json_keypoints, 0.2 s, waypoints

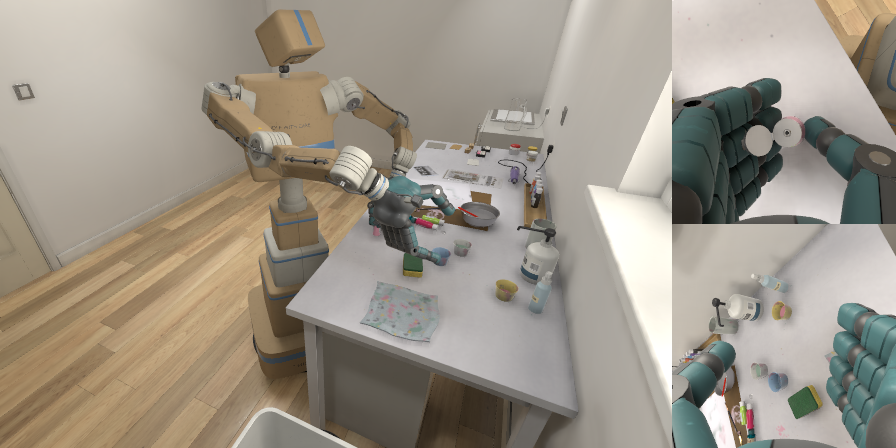R 736 194 308, 20 75 -63, 30 -66 -69, 99, tips 0 -64 180, 43 61 183, 14 61 183, -14 61 183, -43 61 183. L 282 287 68, 28 -49 -83, -94 -33 -12, 20, tips 0 33 182, 43 -13 184, 14 -13 184, -14 -13 184, -43 -13 184. Camera 1334 -272 750, -81 29 -51, 34 94 0
{"right": {"points": [712.6, 104.4, 383.9, 718.7, 233.5, 349.2, 753.8, 155.2, 267.1], "thumb": [0.0, -63.7, 179.9], "index": [42.7, 60.9, 183.4], "middle": [14.2, 60.9, 183.4], "ring": [-14.2, 60.9, 183.4], "little": [-42.7, 60.9, 183.4]}, "left": {"points": [248.7, 346.0, 167.4, 263.2, 280.8, 65.7, 300.6, 294.2, 70.4], "thumb": [0.0, 32.9, 181.5], "index": [42.7, -12.9, 183.7], "middle": [14.2, -12.9, 183.7], "ring": [-14.2, -12.9, 183.7], "little": [-42.7, -12.9, 183.7]}}

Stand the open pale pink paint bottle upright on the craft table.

{"right": {"points": [712.3, 105.0, 384.0, 718.3, 234.4, 349.5, 753.5, 155.5, 266.9], "thumb": [0.0, -63.9, 180.2], "index": [42.7, 61.3, 183.6], "middle": [14.2, 61.3, 183.6], "ring": [-14.2, 61.3, 183.6], "little": [-42.7, 61.3, 183.6]}, "left": {"points": [249.8, 345.7, 160.4, 271.1, 282.9, 59.6, 294.9, 291.4, 62.5], "thumb": [0.0, 21.5, 179.0], "index": [42.7, -10.0, 182.3], "middle": [14.2, -6.0, 181.2], "ring": [-14.2, -6.0, 181.2], "little": [-42.7, -10.0, 182.3]}}
